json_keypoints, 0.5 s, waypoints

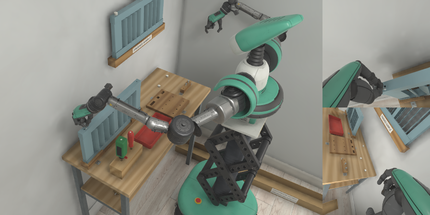R 401 -479 317, 0 0 -100, 70 71 0, 41, tips 16 9 116, 15 85 118, 6 43 74, -9 40 66, -21 39 59. L 556 581 289, 1 0 -100, -96 -26 -1, 0, tips 15 -39 124, 24 -49 125, 6 -52 125, -10 -41 62, -21 -40 56. Base. Camera -174 1272 1291, 34 -65 -68, -86 -50 6
{"right": {"points": [400.7, -478.4, 436.6, 380.1, -500.6, 316.6, 422.4, -457.4, 316.6], "thumb": [15.5, 8.6, 116.3], "index": [15.1, 84.9, 117.7], "middle": [6.0, 43.4, 74.2], "ring": [-9.4, 40.4, 65.6], "little": [-21.4, 38.8, 59.1]}, "left": {"points": [555.3, 580.9, 409.2, 546.3, 578.6, 289.2, 565.6, 583.9, 289.3], "thumb": [15.2, -38.7, 124.3], "index": [23.8, -48.5, 125.2], "middle": [6.4, -51.5, 125.5], "ring": [-9.7, -41.1, 61.9], "little": [-21.2, -40.3, 55.6]}, "base": [0.0, 0.0, 0.000]}

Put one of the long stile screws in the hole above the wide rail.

{"right": {"points": [400.7, -478.6, 436.5, 380.1, -500.7, 316.5, 422.3, -457.6, 316.5], "middle": [6.0, 43.4, 74.3], "ring": [-9.5, 40.5, 65.6], "little": [-21.3, 38.8, 59.2]}, "left": {"points": [577.0, 560.0, 405.6, 557.8, 574.2, 287.6, 577.0, 579.7, 286.8], "thumb": [15.9, -41.7, 123.5], "index": [23.6, -48.0, 125.3], "middle": [6.2, -49.5, 124.8], "ring": [-9.8, -40.7, 62.3], "little": [-20.7, -39.8, 55.9]}, "base": [0.0, 0.1, 0.000]}
